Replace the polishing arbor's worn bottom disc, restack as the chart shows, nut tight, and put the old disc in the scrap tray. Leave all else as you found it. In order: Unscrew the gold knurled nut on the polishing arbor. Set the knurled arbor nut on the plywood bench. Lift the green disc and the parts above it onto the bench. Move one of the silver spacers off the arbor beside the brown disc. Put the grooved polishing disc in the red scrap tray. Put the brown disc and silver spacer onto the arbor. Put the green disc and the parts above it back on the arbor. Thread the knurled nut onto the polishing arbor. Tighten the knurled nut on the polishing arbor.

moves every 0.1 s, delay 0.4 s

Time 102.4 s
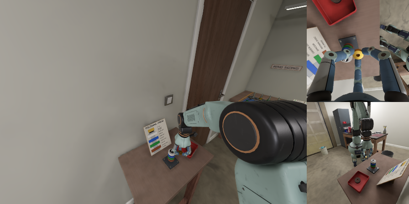C527 R536642359500600500489500401021t500482646i517509646m484509646e546533286

hold
hold
hold
R500502500500500501500
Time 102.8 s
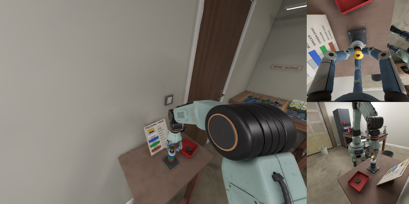C527 R529643363501600500495500400021t500482646i517509646m484509646e542536289

R500503499
R501504499
R501504500
R500503500
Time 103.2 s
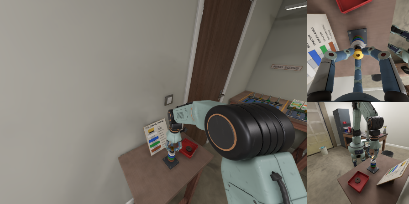C527 R529643363500600500494500400021t500482646i517509646m484509646e542536290

R500503500t500511495i484493492
hold
hold
hold
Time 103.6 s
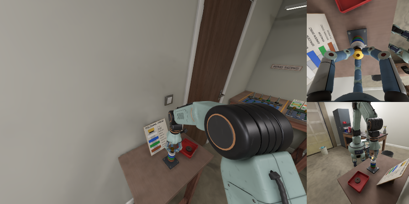C527 R529645363500600500494500400021t500482646i517509646m484509646e542537290

R500500500
hold
R500500500500502500500
R500500500500505500500
R500500500500512500500
R500500500500521500500
R500500500500535500500
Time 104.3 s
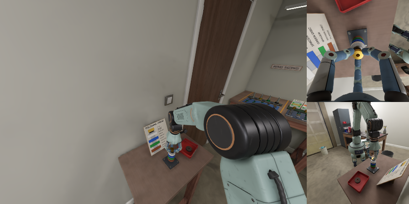C527 R529645363500600500493500400021t500481646i516510646m484509646e542537290

R500500500500548500500
R500500500500553500500
R500500500500553500500
R500500500500553501500
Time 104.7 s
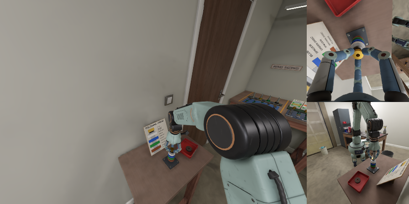C527 R529645363500600500461500408021t500482646i516510646m484509646e542537290

R500500500500553501500
R500500500499554500500
R500500500499553500500
R500501500500554500500
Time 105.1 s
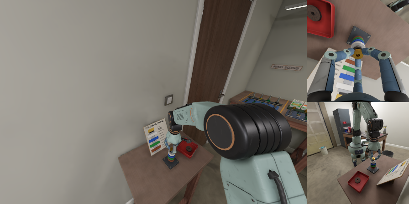C527 R529645363500600500407500464021t500481646i516510646m484509646e542537290

R500501499500553501500
R500500500500553501500
R500500500500553500500
R499501500500553500500i485491492
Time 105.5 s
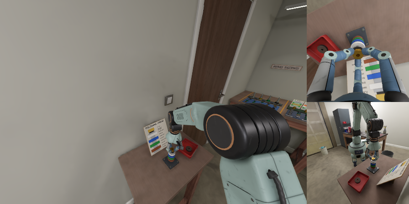C527 R529645363500600500410500544021t500482646i516510646m484509646e542537291

R500501500500553500500
R500500500500553500500
R499501500500553501500
R500501500500554501500
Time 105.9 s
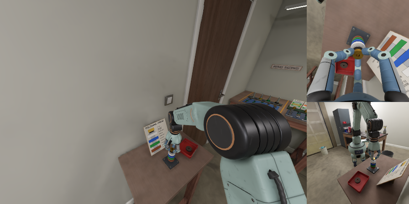C527 R529645363500600500470500595021t500482646i516510646m484509646e542537290

R500500500500554500500
R499501500500553500500
R500501500500552500500
R500500500500553501500
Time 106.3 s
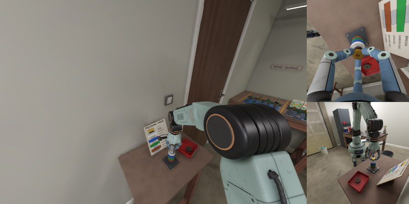C527 R529645363500600500548500587021t500481646i517509646m484510645e542537291

R500500500500553501500
R500500500500554500500
R500499500500553500500
R500499500500553500500i484493493
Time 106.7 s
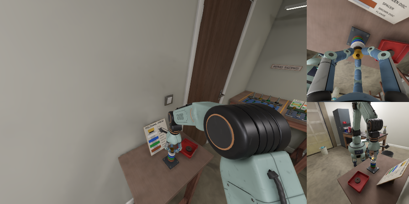C527 R529645363500600500597500526021t500482646i517509646m484510645e542537290

R500499500500554500500
R500499500500553500500
R500499500500549500500
R500499500500531500500
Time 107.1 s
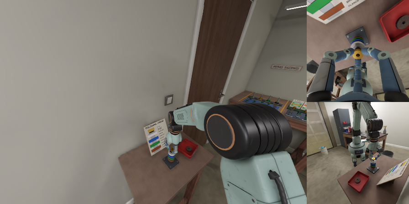C527 R529645363500600500585500447021t500481646i517509646m484510645e542537290

R500499500500511500500
hold
hold
R500499500500498500500t500506498i492496496m507495497
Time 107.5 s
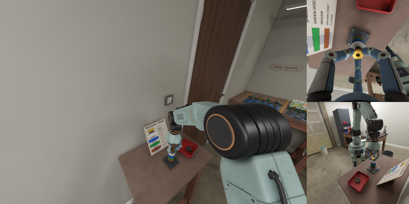C527 R529645363500600500536500407021t500481646i517509646m484510646e542537290

R500499500500495500500t500499500i499500500m501500500
R500499500500488500500t500498500i502501500m498501500
R500499500500479500500t500496500i503502500m497502500
R500500500500464500500m498502499
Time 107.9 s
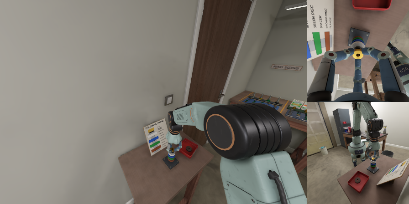C527 R529645363500600500533500406022t500481646i517509646m484510646e542537290

R500500500500452500500
R500501500500447500500i502500500m499501500
R500501500500446500500t500499500i502500500m498501501
R500500500500446500500i501501500
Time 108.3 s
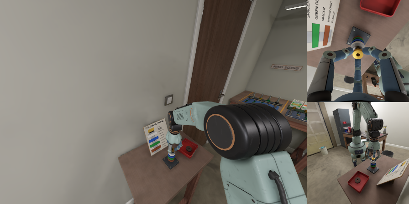C527 R529645363500600500563500422029t500477646i519511646m481511646e542537290

R500500500500446500500t500499500i501501500
R500500500500446500500
R500500500500447499500m499500500
R500500500500446499500
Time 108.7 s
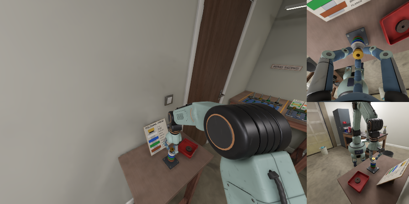C527 R529645363500600500600500493032t500476646i521512646m480512646e542537290

R500500500500446500500
R501500500500446500500
R501500500500446500500
R500501500500446500500
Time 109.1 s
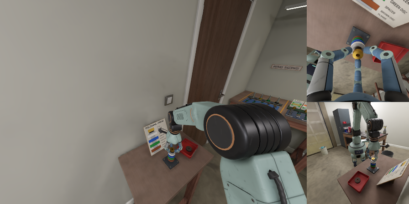C527 R529645363500600500573500569033t500476646i522512646m479512646e542537290

R499501500500446500500
R500500500500446499500
R500500500500446499500
R500500500500446500500
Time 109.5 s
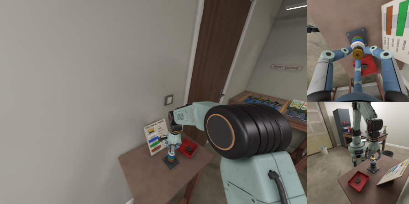C527 R529645363500600500499500600033t500476646i522512646m479512646e542537290

R500500500500446500500
R500500500500446500500
R500500500500447500500
R500500500500447500500
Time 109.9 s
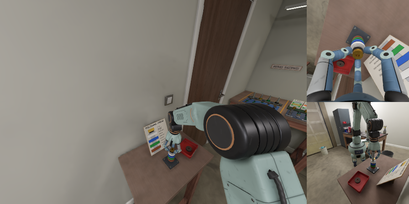C527 R529645363500600500433500574033t500476646i522512646m479512646e542537290

R500500500501446499500
R500501500501445499500
R500500500500445500500
R500500500500446500500
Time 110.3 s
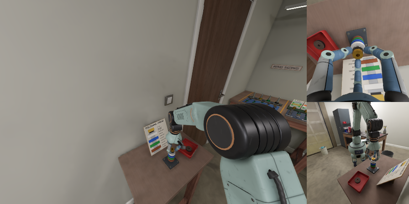C527 R529645363499600500400499492033t500476646i522512646m479512646e542537291

R500500500500446500500
R500500500500446499500
R500500500500450499500
R500500500500469500500
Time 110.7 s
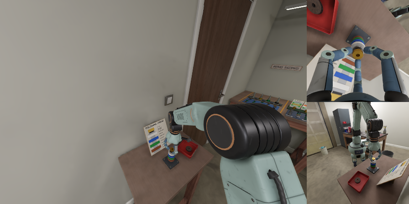C527 R529645363500600500439500421033t500476646i522512646m479512646e542537290

hold
hold
hold
R500500500500502500500t500504500i496498500m504498500
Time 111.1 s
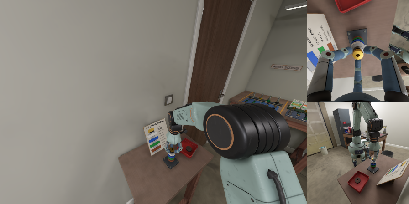C527 R529645363500600500502500400033t500476646i522512646m479512646e542537291

R500501500500505500500
R500501500500512500500t500504500i496498500m504498500
R500500500500522500500t500504500i496497500m504497500
R500500500500536500500t500505500i496497500m504497500
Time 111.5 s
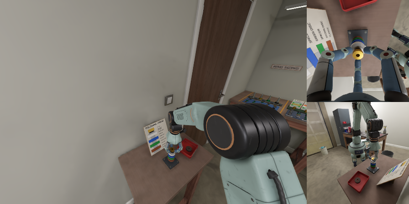C527 R529645363500600500502500400032t500476646i521512646m479512646e542537291

R500500500500547500500t500501499i499499499m501499499
R500500500500553500500t500505497i492497496m507495496
R500500499500554500500t500510495i486494492m513492492
R500500500500555501500t500513494i483492491m516490491
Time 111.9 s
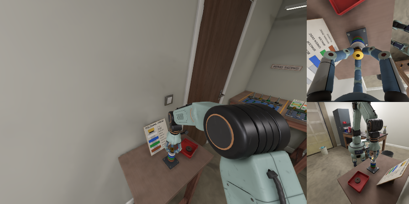C527 R529645363500600500469500405024t500481647i518509647m483510647e542537291

R500499500500554501500i484493492
R500499500500554500500
R499499500500554500500t500511495
R499499500500554500500
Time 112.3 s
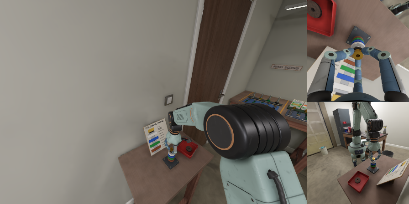C527 R529646363500600500410500457021t500481646i517509646m484510646e542537290

R500499500500554501500
R500499500500554501500
R500499500500554501500
R500499500500555500500
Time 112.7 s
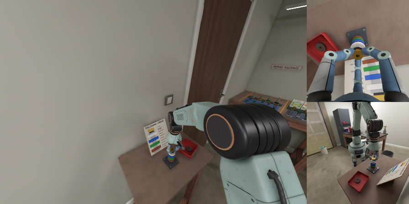C527 R529646363500600500407500538021t500482646i516509646m484510646e542537290

R500499500500554500500
R500500500500554501500
R500499500500554501500
R500499500500555500500
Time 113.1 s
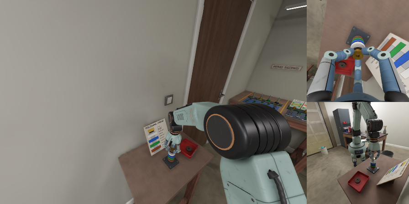C527 R529646363500600500465500594021t500482646i517509646m484510646e542537290

R500500500500554500500
R500499500500554501500
R500499500500554501500
R500500500500554500500
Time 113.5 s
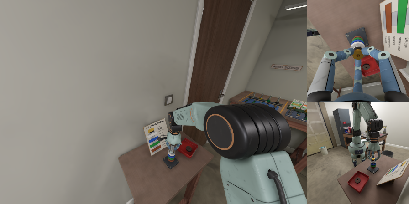C527 R529646363500600500546500589021t500482646i516509646m484510646e542537290

R500500500500554500500
R500499500500554500500
R500499500500555500500i484494492m514490492
R500500500500554500500
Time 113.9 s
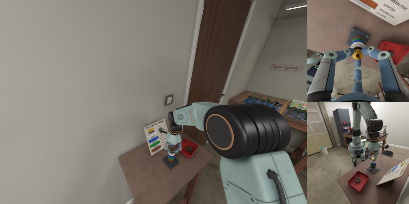C527 R529646363500600500596500527021t500482646i516509646m484510646e542537291

R500499500500554501500
R500499500500553501500
R500500499500550500500
R500499499500532500500
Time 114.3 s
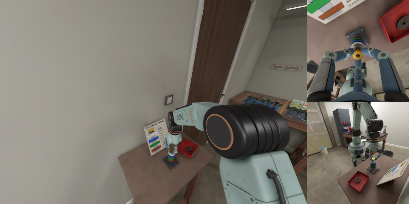C527 R529646363500600500585500447021t500482646i516509646m484509646e542537291

hold
hold
hold
R499499500500498500500t500506498i492497497m508495497
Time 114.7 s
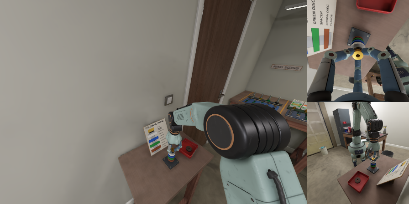C527 R529646363500600500534500406021t500482646i516509646m484509646e542537290

R500499500500495500500t500501500i499500500m501500500
R500499500500488500500t500498500i502501500m498501500
R499500500500479499500t500496500i503502500m497502500
R500500499500464499500m498502499
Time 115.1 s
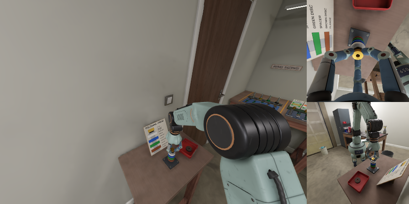C527 R529646363500600500533500406021t500482646i516510646m483509646e542537290

R500500500500452500500
R500500500500447500500i501500500
R500500500500446500500t500499500i502500500m499501500
R500500500500446500500m499501501
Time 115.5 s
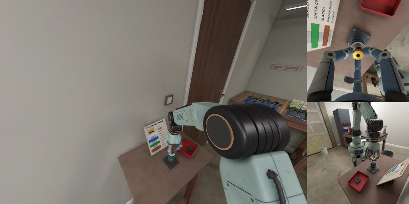C527 R529646363500600500563500422028t500478646i519512646m481511646e542537290

R500500500500447500500t500499500
R500500500500447499500t500499500
R500500500500446499500
R500500500500445500500
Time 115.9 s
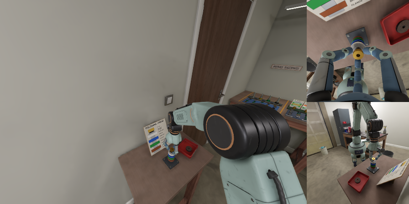C527 R529646363500600500600500493031t500477646i520512646m480512646e542537291

R501500500500446500500
R501500500500446500500
R500500500500446500500
R500500500500446500500
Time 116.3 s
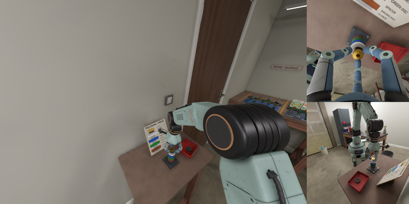C527 R529646363500600500580500560032t500476646i521512646m479512647e542537291

R500500500500445500500
R500500500500447499500
R500500500500446499500
R499500500500446500500
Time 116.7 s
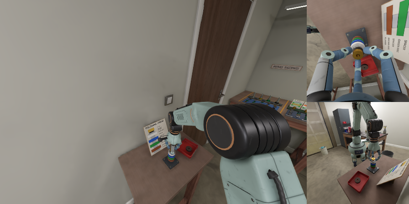C527 R529646363500600500510500600033t500476646i521512646m479512647e542537291

R500500500500446500500
R500500500500445500500
R500500500500446500500
R500500500500447499500
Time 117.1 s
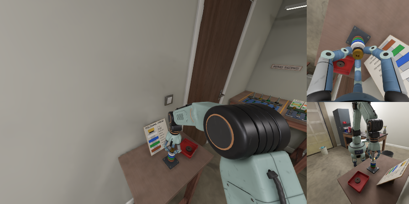C527 R529646363500600500434500575033t500476646i521512646m479512647e542537291

R500500500501447499500
R500500500500446500500
R500500500500446500500
R500500500500446500500
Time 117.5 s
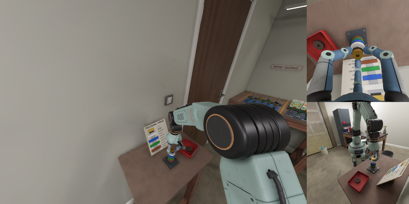C527 R529646363500600500400500492033t500476646i521512646m479512647e542537291

R500500500500446500500
R500500500500445500500
R500500500501449499500
R500500500501469500500
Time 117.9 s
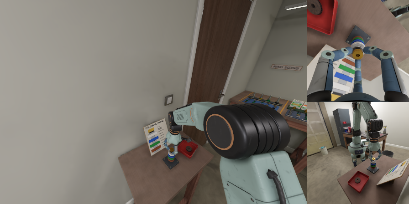C527 R529646363500600500438500422033t500476646i521512646m479512647e542537291

R500500500500489500500
hold
hold
R500500500500502500500t500504500i496498500m504497500
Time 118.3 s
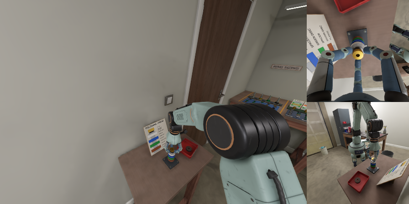C527 R529646363500600500499500400033t500476646i521512646m479512647e542537291

R500500500500505500500
R500500500500513500500t500504500i496498500m505497500
R500500500500522500500t500504500i496498500m505497500
R500500500500535500500t500505500i500501500m501500500
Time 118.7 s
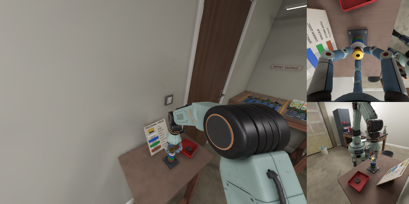C527 R529646363500600500502500400031t500476646i521512646m479512647e542537291

R500500500500547500500t500502499i496498498m504497498
R500501500500553501500t500506497i490495495m510493494
R500501499500554501500t500511494i484491491m516489490
R500500500500554500500t500512494i483491491m516490491
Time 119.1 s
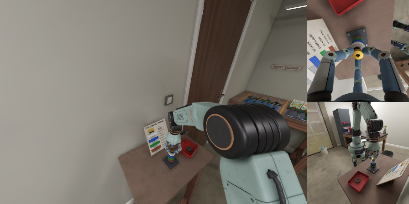C527 R529646363500600500468500405024t500480647i518510647m483510648e542537291

R500500500500555500500
R500499500500554501500
R500499500500554501500i485492492
R500500500499554500500
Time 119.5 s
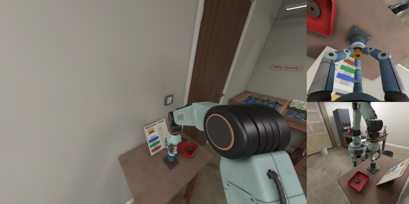C527 R529646363500600500414500449021t500481646i516509646m484509646e542537290

R500500500499555500500
R500499500500554501500
R500499499500554501500
R500499499500554500500
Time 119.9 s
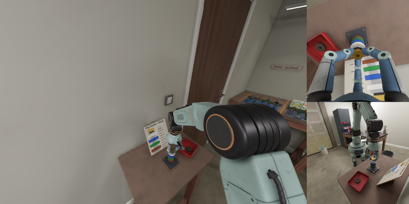C527 R529646363500600500408500538021t500481646i516509646m484509646e542537291

R499500500500554500500
R499499500500554500500
R500499500500555501500
R500500500500555501500
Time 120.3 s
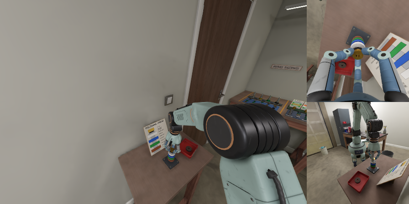C527 R529646363500600500465500594021t500481646i516509646m484509646e542537291

R499499500500554500500
R499499500500554500500
R500500500500555500500
R500499500500553501500
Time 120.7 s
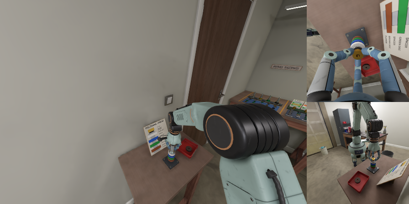C527 R529646363500600500546500589021t500481646i516509646m484509646e542537291

R499499500500554501500
R499500500500555500500
R500500500500554500500m515489491
R500499500500554500500
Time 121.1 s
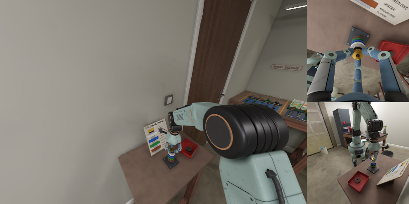C527 R529646363500600500593500537021t500481646i516509646m484509646e542537291

R500499500500554500500
R500500500500554500500
R500499500500550500500
R500499500500532500500
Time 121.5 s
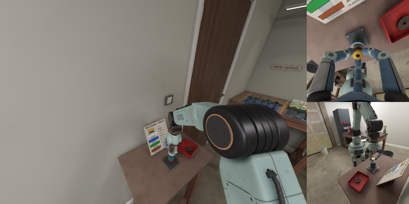C527 R529646363500600500590500457021t500481646i516509646m484509646e542537291

hold
hold
R500499500500500500500
Rt500509496i489494495m512492494
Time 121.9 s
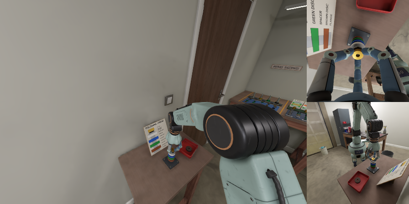C527 R529646363500600500534500406021t500481646i516509646m484509646e542537291

R500499500500498500500t500503499i496498498m504497498
R500499500500495500500t500499500i501500500m499500500
R500500500500488500500t500497500i503501500m497502500
R500500500500479500500t500497500i503501500m497502500
R500500500500465500500
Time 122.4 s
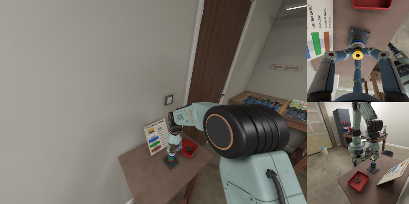C527 R529646363500600500533500406022t500481646i517510646m484509646e542537291

R500500500500452500500m498502500
R500500500500447500500t500499500i501501500
R500500500501446500500t500498500i501501500
R500500500501447500500m499501500
